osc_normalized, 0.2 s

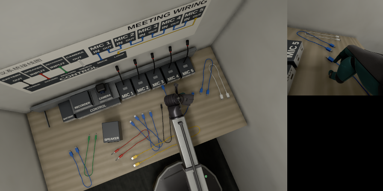R 779 -239 62, 29 -18 -94, -56 -83 -1, 13, tips 15 25 122, 15 70 123, 6 36 87, -9 32 78, -18 32 70. Base. Camera 669 118 1404, 17 -7 -98, -42 -91 0

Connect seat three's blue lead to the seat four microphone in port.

[-0.107, -0.121, -0.053, 0.012, -0.012, -0.142, 0.72, 0.000, 0.000, 0.000, 0.000, 0.000, 0.000, 0.000, 0.000, 0.000, 0.000, 0.000, 0.000, 0.000, 0.000, 0.000, 0.000, 0.000, 0.000]
